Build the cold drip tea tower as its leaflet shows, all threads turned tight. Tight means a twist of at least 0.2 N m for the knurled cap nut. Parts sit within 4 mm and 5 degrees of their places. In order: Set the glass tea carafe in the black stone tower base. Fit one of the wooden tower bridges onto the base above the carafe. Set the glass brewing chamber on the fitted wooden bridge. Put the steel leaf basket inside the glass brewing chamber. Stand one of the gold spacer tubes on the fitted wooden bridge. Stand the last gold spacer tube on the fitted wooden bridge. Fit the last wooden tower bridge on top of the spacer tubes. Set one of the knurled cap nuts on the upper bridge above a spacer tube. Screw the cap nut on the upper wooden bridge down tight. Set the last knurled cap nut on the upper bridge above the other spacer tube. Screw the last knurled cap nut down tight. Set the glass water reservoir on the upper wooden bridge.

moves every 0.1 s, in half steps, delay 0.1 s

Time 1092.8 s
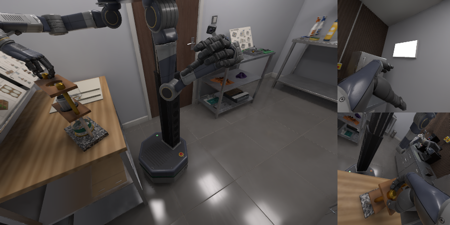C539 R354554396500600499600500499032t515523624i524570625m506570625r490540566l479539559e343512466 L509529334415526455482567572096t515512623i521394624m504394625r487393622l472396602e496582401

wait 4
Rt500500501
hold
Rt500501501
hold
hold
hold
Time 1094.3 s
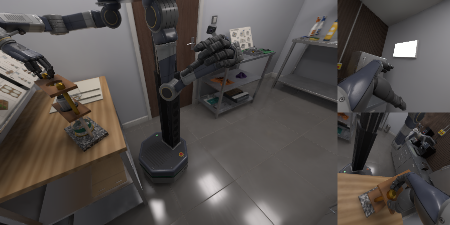C539 R354554396500600499597500476032t513523625i524570625m506570625r490540566l479539559e342512475 L509529334415526455482567572096t515512623i521394624m504394625r487393622l472396602e496582401

R499502505499604498500t502500499e495502603
R499502503499604498500t501500499
R501502502500600500500i500502501e504468574
R502502499500592500500e507438559
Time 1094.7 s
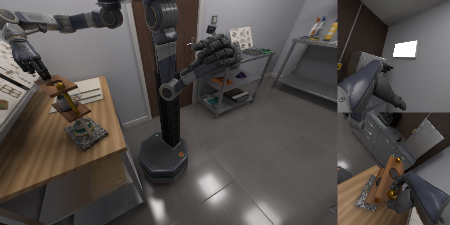C539 R354554397500600500553500415031t515523624i524569625m506570625r490540566l479539559e342509495 L509528334415526455482567572096t515512623i521394624m504394625r487393622l472396602e496582401

R502502499498584501500
R501502502498578501500i500503501
R502504503500574500500e504462500
R500504504500574500500e499492487
